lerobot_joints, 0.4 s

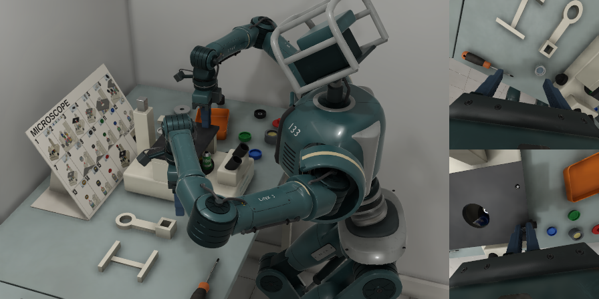R joints 108 56 -92 120 -75 96 -107, 376 -214 172, 0 -1 -100, -15 -99 1, 10. L joints 107 44 -90 115 -75 95 76, 389 155 178, 1 0 -100, 8 -100 0, 84. Torso joints 291. Base. Camera 142 1357 1161, 9 -82 -56, -99 -11 -1
{"right_j1.pos": 108.2, "right_j2.pos": 55.6, "right_j3.pos": -92.4, "right_j4.pos": 119.9, "right_j5.pos": -74.8, "right_j6.pos": 96.3, "right_j7.pos": -106.6, "right_grip.pos": 9, "left_j1.pos": 106.6, "left_j2.pos": 44.5, "left_j3.pos": -90.2, "left_j4.pos": 115.3, "left_j5.pos": -74.7, "left_j6.pos": 95.2, "left_j7.pos": 75.9, "left_grip.pos": 76, "t1.pos": 291.4, "forward.pos": 0.0, "left.pos": 0.0, "turn_left.pos": 0.0}

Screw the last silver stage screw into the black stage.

{"right_j1.pos": 111.0, "right_j2.pos": 55.3, "right_j3.pos": -95.8, "right_j4.pos": 119.9, "right_j5.pos": -73.9, "right_j6.pos": 94.5, "right_j7.pos": -55.7, "right_grip.pos": 0, "left_j1.pos": 106.6, "left_j2.pos": 44.5, "left_j3.pos": -90.1, "left_j4.pos": 115.3, "left_j5.pos": -74.7, "left_j6.pos": 95.2, "left_j7.pos": 75.8, "left_grip.pos": 76, "t1.pos": 291.1, "forward.pos": 0.0, "left.pos": 0.1, "turn_left.pos": 0.0}
